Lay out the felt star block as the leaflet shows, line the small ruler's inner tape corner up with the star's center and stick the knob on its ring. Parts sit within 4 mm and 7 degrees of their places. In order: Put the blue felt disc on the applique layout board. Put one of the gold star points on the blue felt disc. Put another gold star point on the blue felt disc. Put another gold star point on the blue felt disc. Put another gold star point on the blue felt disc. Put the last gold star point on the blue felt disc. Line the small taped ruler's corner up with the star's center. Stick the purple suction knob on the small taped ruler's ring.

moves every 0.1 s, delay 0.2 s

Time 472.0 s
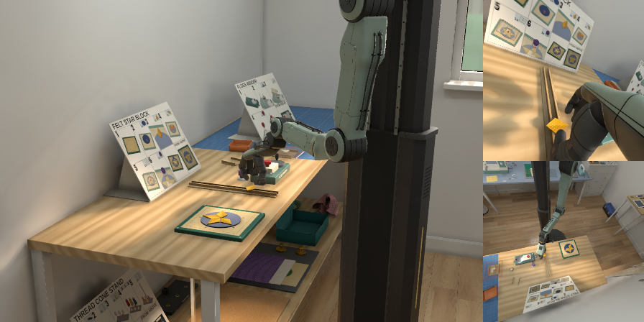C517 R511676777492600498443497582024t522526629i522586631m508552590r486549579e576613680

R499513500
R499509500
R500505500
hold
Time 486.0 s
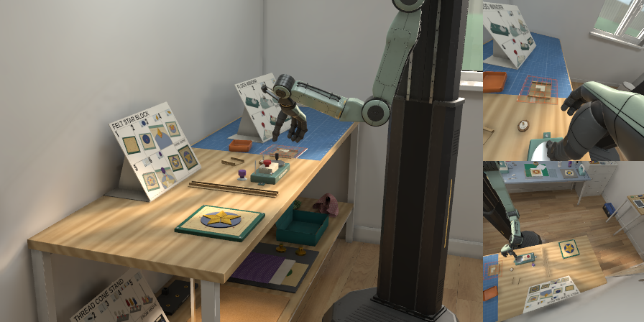C517 R542649849471594517576512564073t519509649i527601650m505601650r484602646e616611792

R485499535498517505500t500501500i500499500m501500500
R489500537497517504500m501500500
R495503537497516503500i500501500m500501500
R502505537496516503500i500501500m499500500
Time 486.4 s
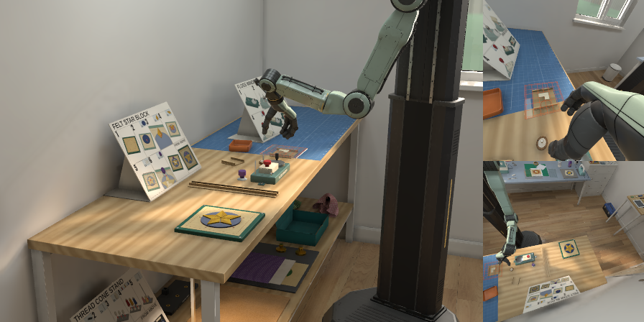C517 R534649865469592523588519542069t519512649i527599650m506600650r484602646e602605802

R511507534495517502500
R518509531494516502500
R524511527493515502500
R527511523492515501500
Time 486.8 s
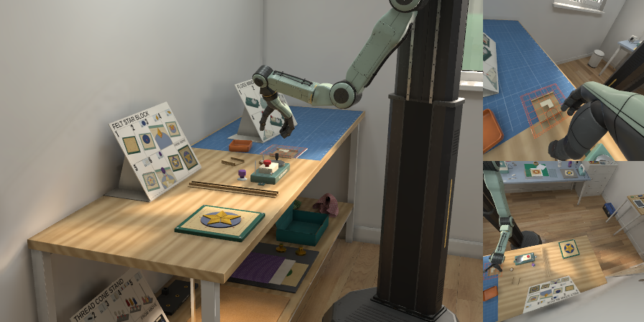C517 R537651880472593524595525517070t519512649i527600650m505601650r484602646e596599813

R530513519492515501500
R531515516492516502500
R531517513492515502500
R529519511492514502500
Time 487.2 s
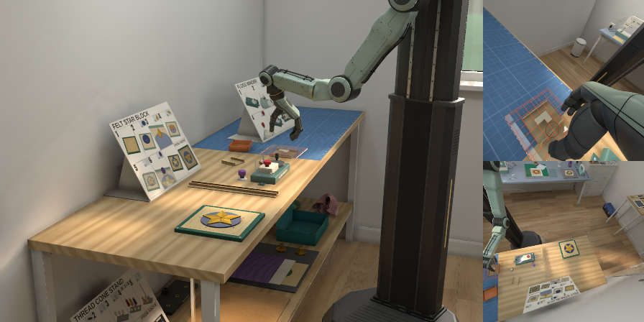C517 R549657890474595519596528490070t519512649i527600650m505601650r484602646e599597823

R524520509492512503500
R518519507494510503500
R512515504496507501500
R506511501498503501500
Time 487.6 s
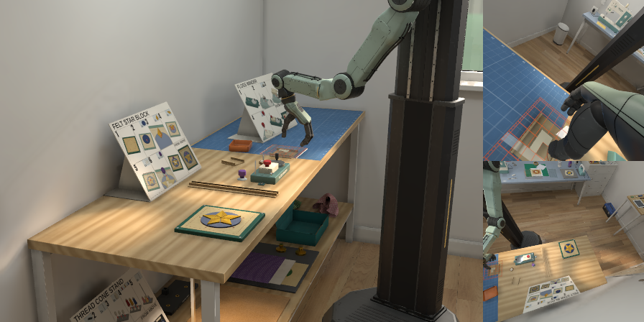C517 R561666894473596513590529468070t519512649i527600650m505601650r484602646e603595829

R503505500
R501502499500500500500
R500500500
hold
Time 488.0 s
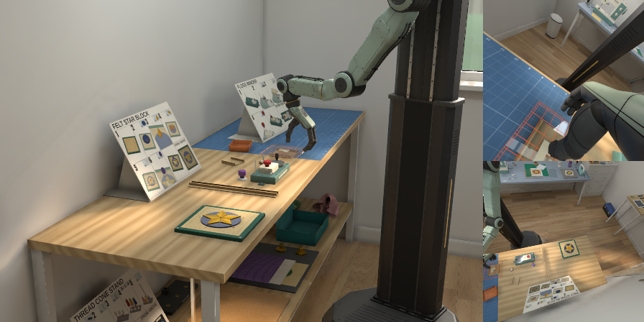C517 R563670895473596511588530463070t519512649i527600650m505601650r484602646e604595830

hold
hold
hold
R500499501
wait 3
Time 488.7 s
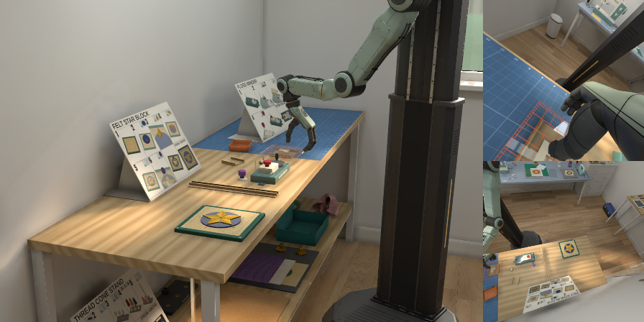C517 R563670895473596511588529463070t519512649i527600650m505601650r484602646e604595830

R500505499
R499510498500500499500
R497513499499500497500
R495513501498500495500
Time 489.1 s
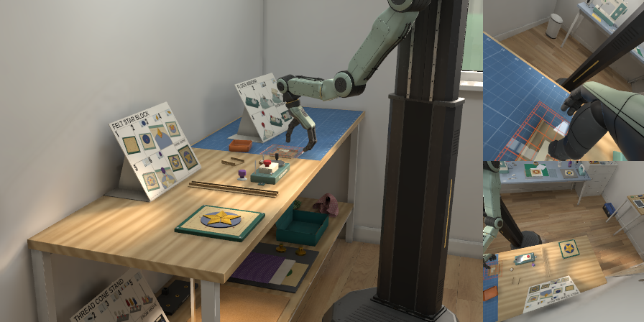C517 R563672895473596511588529463070t519512649i527600650m505601650r484602646e603594831

R494511503498500495500
R494507503499500497500
R495502502501500502500
R496498501503500508500
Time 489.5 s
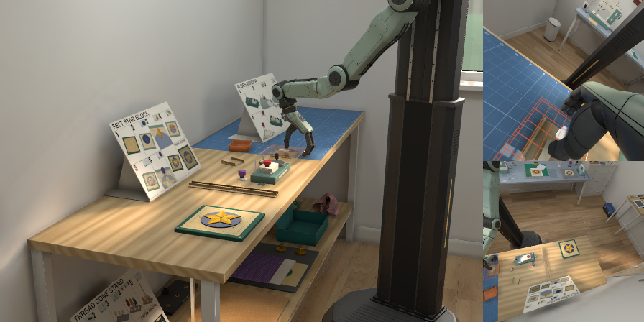C517 R561677896479597509590523462070t519512649i527600650m505601650r484602646e597588836

R500497500504500512500
R502497499505500513500
R503497499506500514500
R503497499507500516500
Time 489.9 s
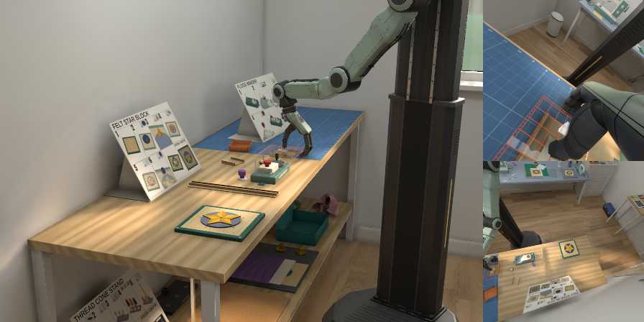C517 R560676896470595512587532463070t519512649i527601650m505601650r484602646e601592833

R504497498507500517500
R504497498507500517500
R504497498507500517500
R504497498507500517500
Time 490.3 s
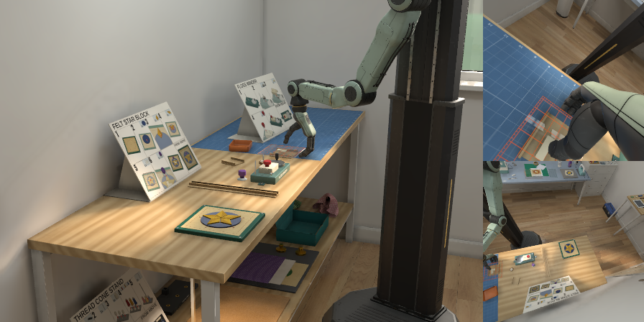C517 R560674896448582522576557468070t519512649i527600650m505601650r484602646e617605819

R505497498507500517500
R505496498508500517500
R505497497508499517500
R505497497507499517500m501501500
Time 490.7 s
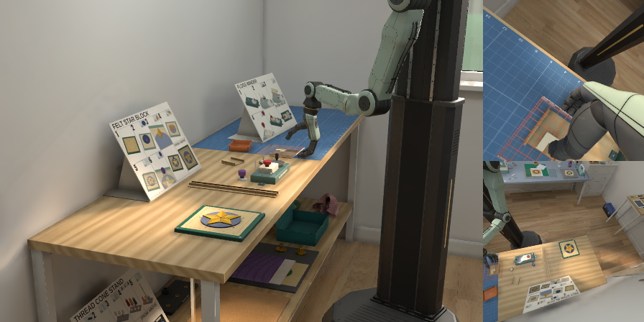C517 R561672896431567529561575473070t519512649i527601650m505600650r484602646e625609811

R504498498506500515500
R503498499505501512500
R502499499504500508500
R501500500
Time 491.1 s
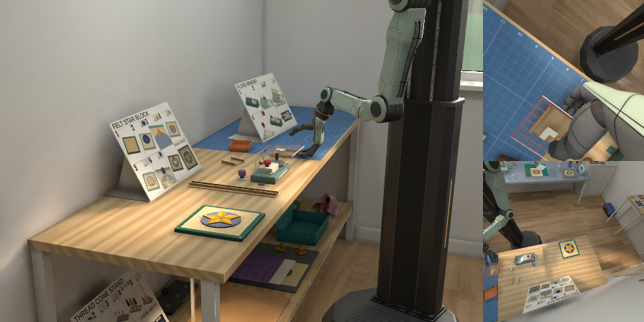C517 R562669895417543535539590483070t519512649i527601650m506600650r484602646e635613799

hold
hold
R499499500502501503500
R499497500504501507500m499501501
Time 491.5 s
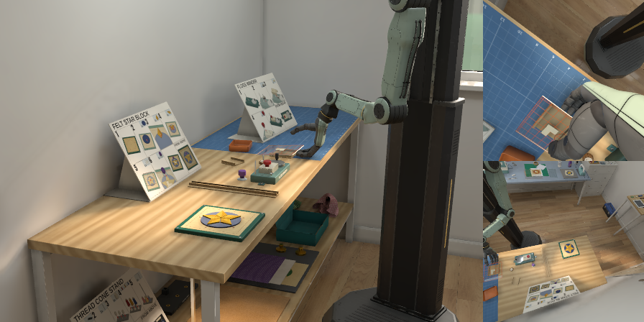C517 R563669895415538536535593485070t519512649i527601650m506600650r484602646e636613797

R499493499506501509500
R498489498508502508500
R496491498509505503500m500499499
R494494497509507498500
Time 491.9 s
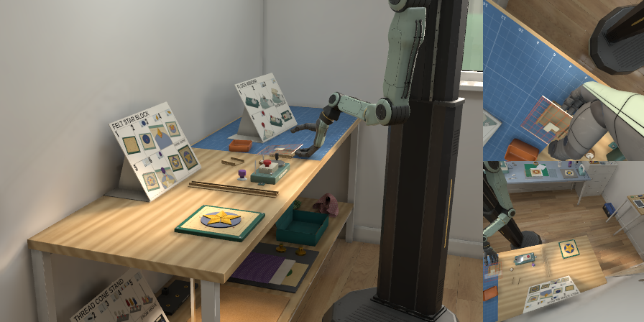C517 R562666895412526539525596491070t519512649i527601650m505602651r484602646e638614792

R492495497509511497500
R493497497507514497500
R495497498504514499500
R497498499500512502500
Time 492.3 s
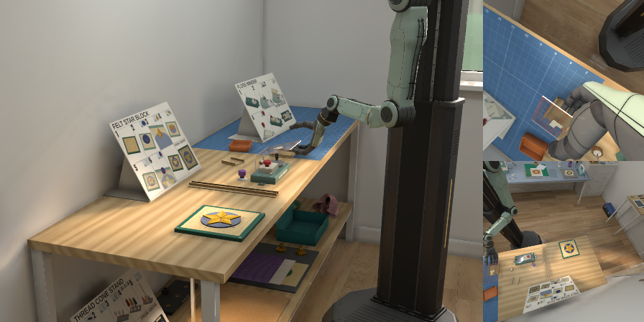C517 R560663895419522554527596501070t519512649i527601650m505600650r484602646e640614786

R500499502495508506500
R502500505490504508500
R502501507489498507500
R500502507490492505500
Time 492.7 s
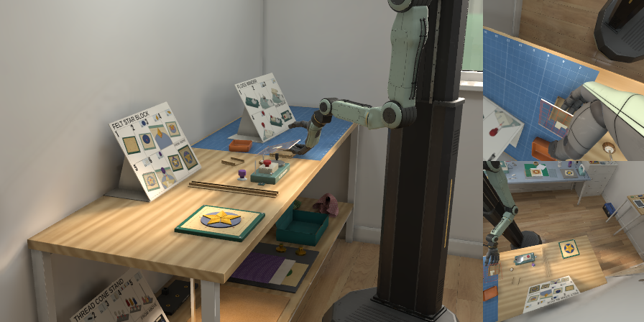C517 R559663895427520565524597496070t519512649i527601650m505601650r484602646e640614786

R498501507491488502500
R496500507493486500500
R494500506496485497500
R494499504499486495500
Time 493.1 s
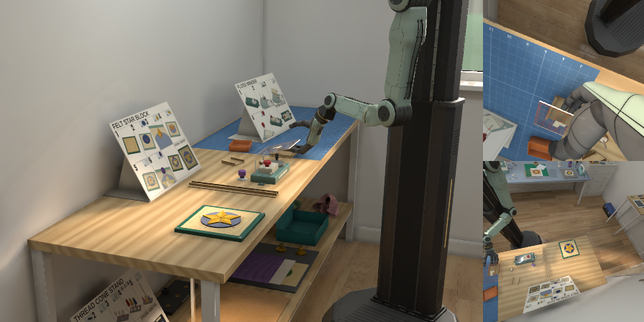C517 R558663898418525552518597482070t519512649i527601650m505601650r484602646e636613795

R495498502502489494500r500499500
R496499500503493494500t500501500i500499500m500498500r500498500
R498500499502497497500t500502500m500499500r500495500
R500502499t501509500i500495500m500498500r500495500
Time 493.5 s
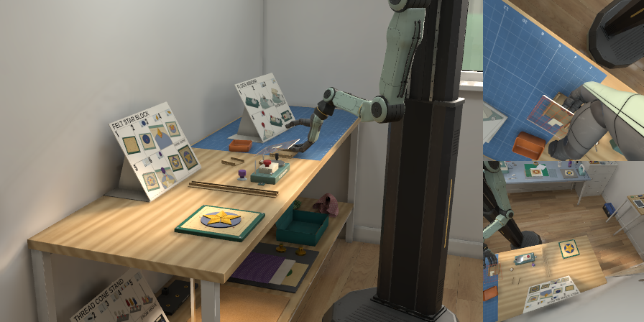C517 R556663899412531536528595486070t519512649i527601650m505601650r484601646e633612801

R501503499t501519498i500490499m500495499
R501502500t501521497i500488499m500493499r500496500
R501502500t501523495i500486498m500491499r500495500
R501502500t501510498i500493499m500495500
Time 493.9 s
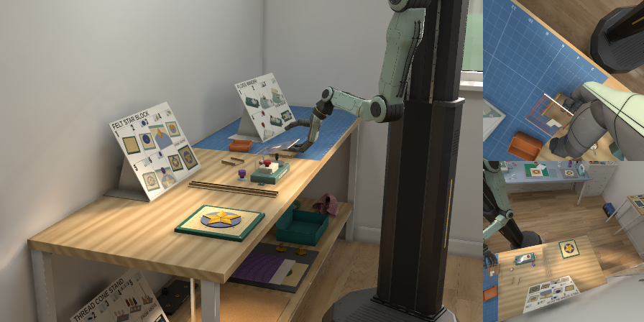C517 R556664898412532535530595487051t520525648i527593650m505597649r484596646e633612801

R501502499t500503500i500494499m500493500r500496500
R501502499t499485504i500505502m500501502r500498500
R501503500m500499501r500496500
R501503500t499494502i500502501m500501501r500495500
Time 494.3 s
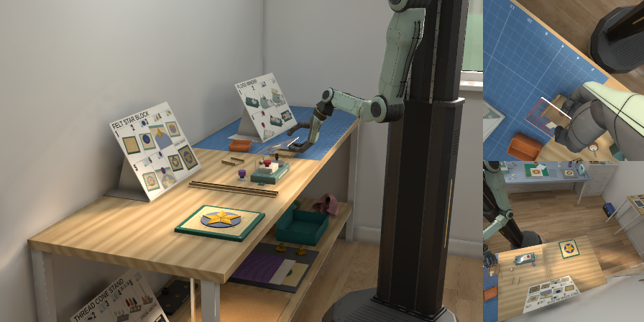C517 R556665898412532535530595487028t521538646i527584648m505588649r484591646e634613801

R500502500t500507499i500495499m500498499r500494500
R501502499t501515497i500491498m500496499r500495500
R501502499t502522494i500487497m500493498r500496500
R501503500t502520494i500488497
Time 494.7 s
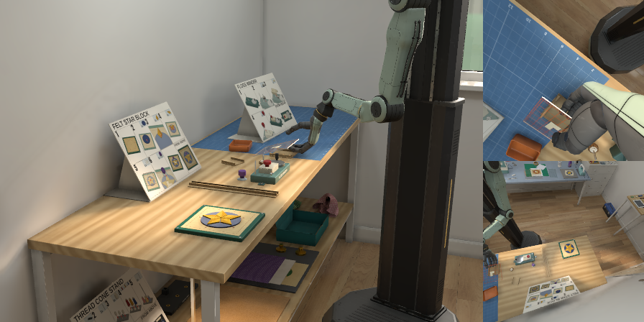C517 R556666898412532535530595487039t520530648i527587650m505589650r484587646e634613801

R501503500i500491498m500496499
R501502500t500504499i500497500
R501502500t500502500i500498500
R500502500t500504499i500496499m500498500
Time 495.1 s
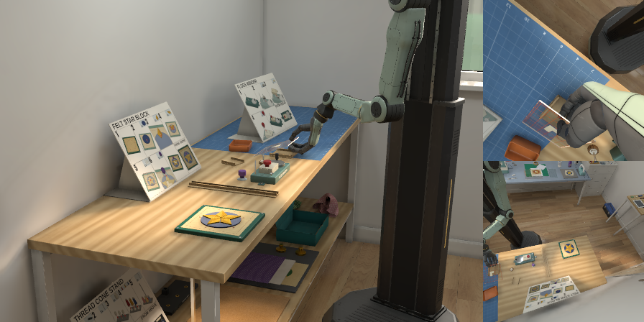C517 R557668898412532535530595487005t522553642i527574647m505582648r484583646e634613801

R500502499t500509497i500491498m501493499r500499500
R501502499t500509497i500490498r500495500
R501503500t501509497m500494500r500493500
R501503500t501510497i499489497m500496500r500493500
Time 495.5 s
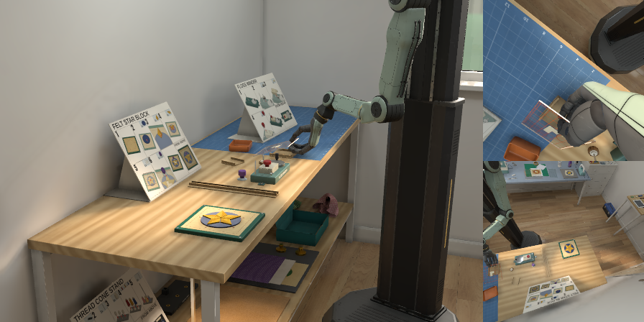C517 R557669898412532535530595487000t522555642i527573648m506577647r484582646e634613801

R501502500t501511495i499488496m500495499r500495500
R501502499t501512495i499487496r500496500
R501502499t501513495m500496499r500495498
R500502499i500486495r500495498
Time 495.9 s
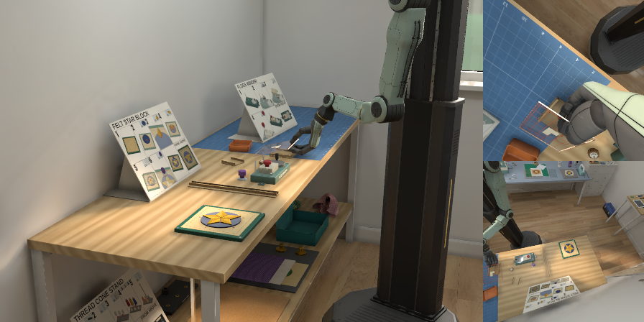C517 R557670898412532535530595487000t521555643i527572648m506574648r484575646e634613801

R500501500t502515494m500496499
Rt502515493i500485495m500496499r501498499
hold
Rt501516493i500484495m500495499
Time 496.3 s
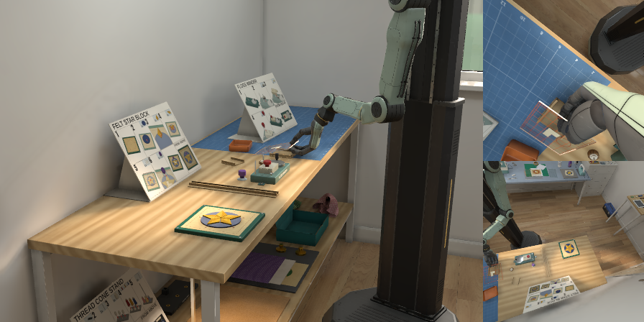C517 R557671897412532535530595487000t522556644i527572649m505573648r483572645e634613800

hold
hold
Rt502518492i499483494m500494498r500499500
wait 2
Rt502519491i499482493
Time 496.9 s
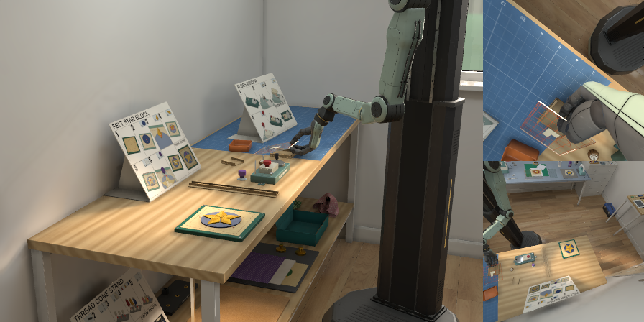C517 R557671898412533535530595487000t522555644i527571650m505572649r484572645e634613801

hold
hold
R500495500
R500488500
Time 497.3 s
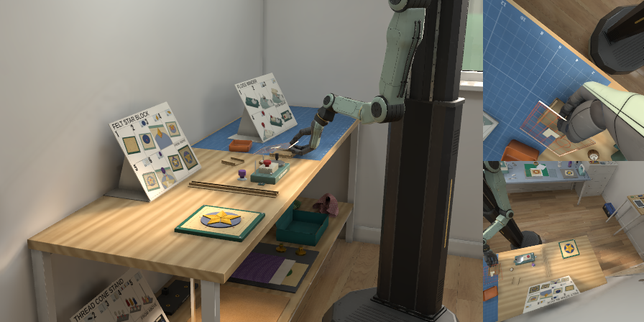C517 R557671898412533535530595487000t522556645i526572650m505572649r484572645e634613801

R500479500
R500471500
R500462500
R500456500i500481493r499500500
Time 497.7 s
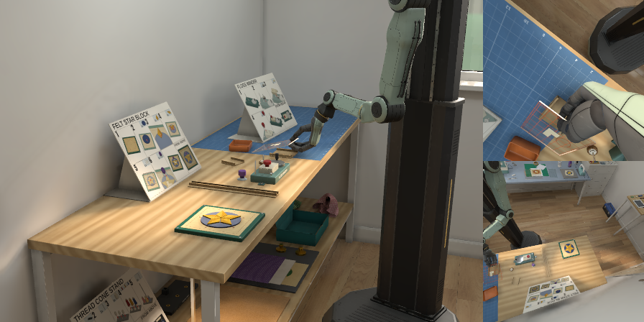C517 R557666898412533535530595487000t522556645i526572650m505572649r484572645e634613800

R500453500
R499454500
R499459501
R499467501
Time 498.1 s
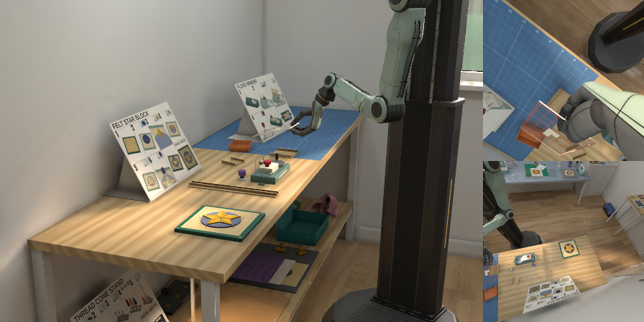C517 R558645897413533535530594487000t522555645i527571650m505572649r483573645e633612802

R500477500
R500486500
R500493500
Rt502520490m501493497r500501501
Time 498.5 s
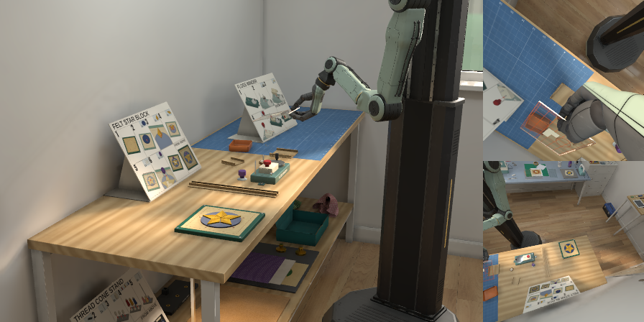C517 R557633897412533535530594487000t522555645i527571650m505572649r483573645e632612804

hold
Rt501519491m501494498r501495498
hold
B504500502
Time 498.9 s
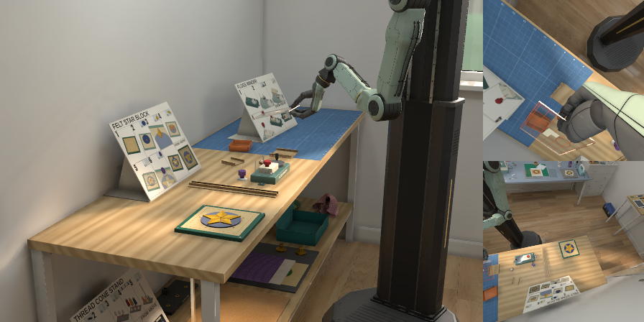C517 R557631898412533535530595487000t522555645i527571650m505572649r483573646e632612804

Rr500499500 B511500506
B520500512
R497499497 B528500517
R497499497 B535501521
